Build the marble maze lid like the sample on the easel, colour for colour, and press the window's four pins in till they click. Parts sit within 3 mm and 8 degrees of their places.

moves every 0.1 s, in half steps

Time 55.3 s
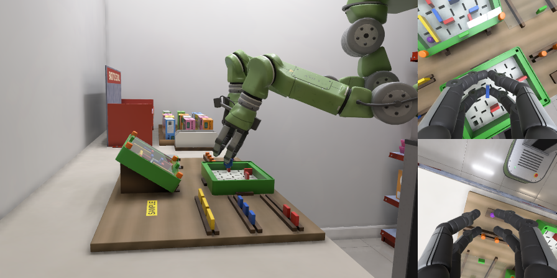C508 R528541555500600500548500412023t518480647i518519646m482519647r482481647e601499541 L514545481461591514535500594000t518507646i518494646m482491647r482511647e610506449

L497498574501436502500
L498498563501446502500
L500500548500458500500
L499502534502470499500
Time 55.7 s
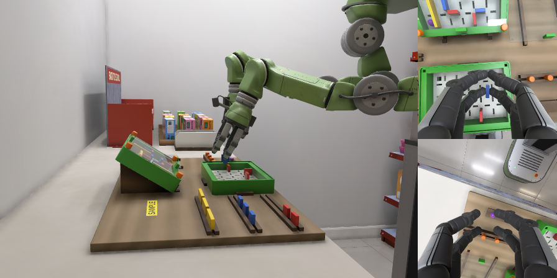C508 R528541555500600500548500412023t518480647i518519646m482519647r482481647e601499541 L512546496458591496492501600000t518507646i518494646m482491647r482511647e605502459

L501512518502480501500
L502518508
L504518501500498500500
L504512499
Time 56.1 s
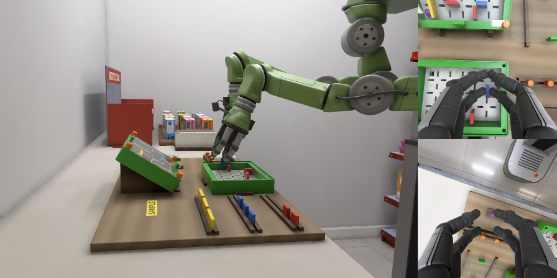C508 R528540555500600500548500412023t518480647i518519646m482519647r482481647e601499541 L512549498458591494485500599000t518507646i518494646m482491647r482511647e604502462

hold
hold
hold
hold
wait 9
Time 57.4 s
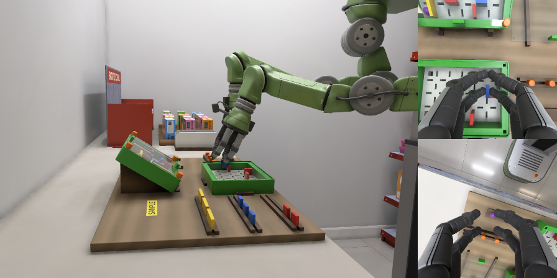C508 R528541555500600500548500412023t518480647i518519646m482519647r482481647e601499541 L512550498458591494485500599000t518507646i518494646m482491647r482511647e604502462

L501502498
L499504496500498500500
L499508498
L501510498
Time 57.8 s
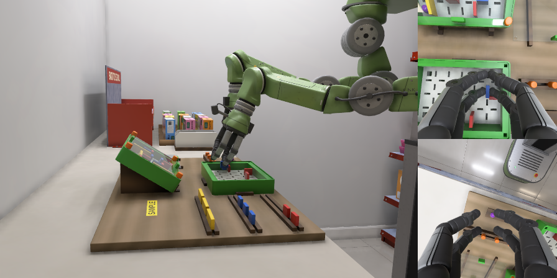C508 R528541555500600500548500412023t518480647i518519646m482519647r482481647e601499541 L512551497458591493484500599000t518507646i518494646m482491647r482511647e604503462

L502512499
L502512499
L504510499
L503506497
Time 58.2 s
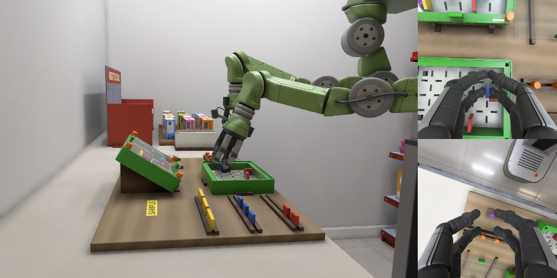C508 R528541555500600500548500412023t518480647i518519646m482519647r482481647e601499541 L512554497458591493484500599000t518507646i518494646m482491647r482511647e604504462

hold
hold
hold
L502500499
